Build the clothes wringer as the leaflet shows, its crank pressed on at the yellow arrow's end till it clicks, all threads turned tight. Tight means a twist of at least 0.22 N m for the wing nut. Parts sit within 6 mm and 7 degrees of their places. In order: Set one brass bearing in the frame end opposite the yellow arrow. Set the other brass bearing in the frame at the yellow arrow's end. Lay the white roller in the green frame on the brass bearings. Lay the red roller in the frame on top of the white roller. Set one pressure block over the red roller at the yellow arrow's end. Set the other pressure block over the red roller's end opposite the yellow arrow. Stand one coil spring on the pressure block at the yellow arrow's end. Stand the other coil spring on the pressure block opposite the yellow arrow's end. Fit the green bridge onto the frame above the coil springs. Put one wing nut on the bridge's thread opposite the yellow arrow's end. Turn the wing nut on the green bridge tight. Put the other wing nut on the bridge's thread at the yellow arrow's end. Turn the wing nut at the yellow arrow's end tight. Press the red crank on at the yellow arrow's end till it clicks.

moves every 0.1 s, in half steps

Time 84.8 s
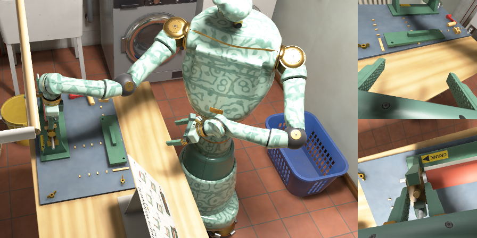C545 R399834557487599496470500595026e471799587 L521840564419553523527500596110e637806539

R502522500
R502520500
hold
hold
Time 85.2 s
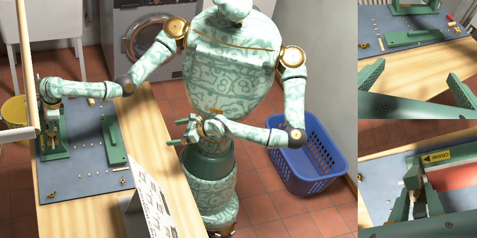C545 R399838557487599495470501595026e471801588 L521840564419553523527500596110e637806539

R502502500
hold
R502502500502498500520
hold
R502500500500500500500
hold
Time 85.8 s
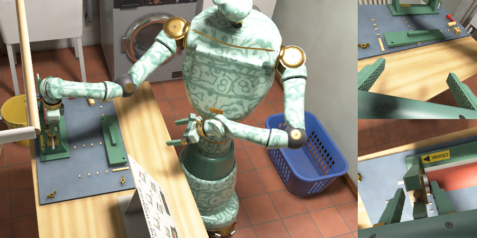C545 R399838556487599496469500595046e471801588 L521840564419553523527500596110e637806539

hold
hold
R504472503
R509442504500500500505
